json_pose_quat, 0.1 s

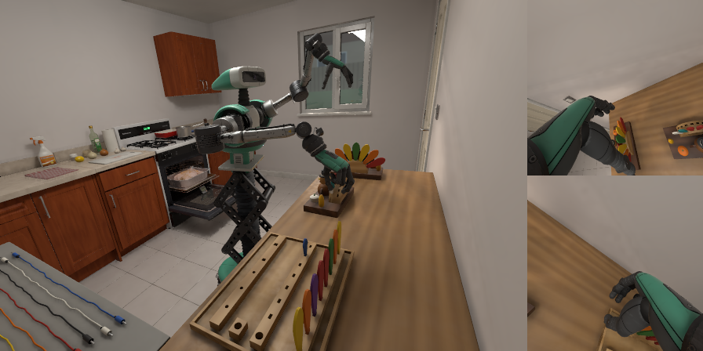R 484 -511 1075, 2 3 -100, 96 -29 1, 29, tips 15 25 125, 23 69 125, 6 69 126, -10 40 66, -21 39 60. L 490 -40 1394, 0 0 -100, -100 0 0, 96, tips 15 12 123, 21 -106 124, 4 -106 125, -13 -107 122, -28 -104 102. Base. Camera 452 -1299 1402, -25 91 -33, 97 24 -8
{"right": {"position": [0.484, -0.511, 1.075], "rotation": [0.006, -0.804, -0.595, -0.015], "gripper": 0.029, "thumb": [0.015, 0.025, 0.125], "index": [0.023, 0.069, 0.125], "middle": [0.006, 0.069, 0.126], "ring": [-0.010, 0.040, 0.066], "little": [-0.021, 0.039, 0.060]}, "left": {"position": [0.490, -0.040, 1.394], "rotation": [0.002, 0.707, -0.707, 0.000], "gripper": 0.096, "thumb": [0.015, 0.012, 0.123], "index": [0.021, -0.106, 0.124], "middle": [0.004, -0.106, 0.125], "ring": [-0.013, -0.107, 0.122], "little": [-0.028, -0.104, 0.102]}, "base": [0.000, 0.000, 0.000]}

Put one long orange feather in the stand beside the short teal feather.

{"right": {"position": [0.481, -0.565, 1.072], "rotation": [0.024, -0.801, -0.597, -0.035], "thumb": [0.014, 0.025, 0.124], "middle": [0.006, 0.069, 0.125]}, "left": {"position": [0.491, -0.040, 1.394]}}
